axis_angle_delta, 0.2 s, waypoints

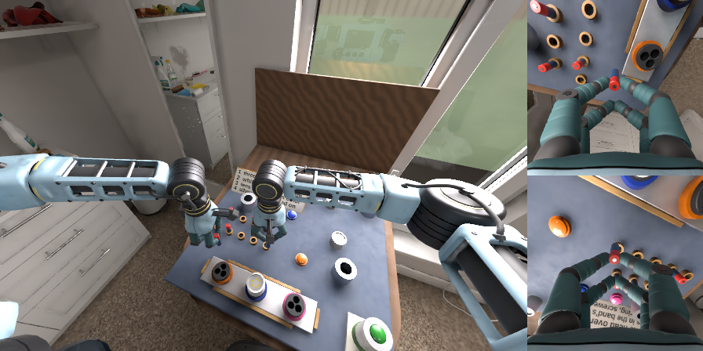R 414 34 93, 0 0 -100, -13 99 0, 9, tips 18 -13 130, 19 12 130, -19 6 128, -19 -6 128. L 370 192 119, 1 0 -100, -100 -2 -1, 9, tips 18 12 130, 19 -13 130, -19 -6 128, -19 5 128. Base. Camera 136 13 595, 71 9 -69, 13 -99 0

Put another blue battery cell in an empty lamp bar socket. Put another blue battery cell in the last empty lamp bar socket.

right position: -5.9 -4.0 2.5; rotation: -0.01 0.00 -1.00 2.8; gripper: 0.0; thumb: 0.0 0.9 -0.3; index: 0.0 -1.4 -0.6; middle: 0.0 -0.7 -0.4; ring: 0.0 0.7 -0.3
left position: -4.6 -2.2 0.3; rotation: -0.06 0.33 0.94 1.6; gripper: 0.0; thumb: 0.0 -0.9 -0.4; index: 0.0 1.5 -0.7; middle: 0.0 0.7 -0.4; ring: 0.0 -0.7 -0.4
base: 0.0 0.0 0.0
